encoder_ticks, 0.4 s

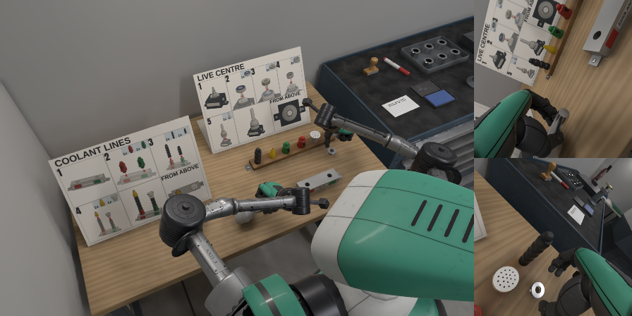R joints 72 45 -70 83 40 -106 109, 563 -344 927, -1 0 -100, 18 -98 -1, 49, tips 15 15 125, 24 78 125, 6 79 125, -10 41 66, -21 39 60. L joints 98 18 -110 116 44 -90 81, 427 9 918, 11 39 -91, -96 27 0, 14, tips 16 -32 124, 23 -62 125, 7 -61 125, -10 -42 56, -22 -42 51. Torso joints 280. Base. Camera -101 337 1932, 57 -25 -78, -42 -91 -1
2872,2565,1248,2997,2503,842,3294,49,15,15,125,24,78,125,6,79,125,-10,41,66,-21,39,60,3165,2256,800,3367,2553,1023,2965,14,16,-32,124,23,-62,125,7,-61,125,-10,-42,56,-22,-42,51,280,0,0,2048

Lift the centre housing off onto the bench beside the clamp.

2871,2566,1248,2999,2502,842,3295,49,15,15,124,24,78,125,6,79,125,-10,41,66,-20,39,60,3177,2427,846,3450,2574,1164,2962,0,19,-67,107,20,-44,118,5,-42,115,-11,-43,56,-22,-42,51,280,0,0,2048
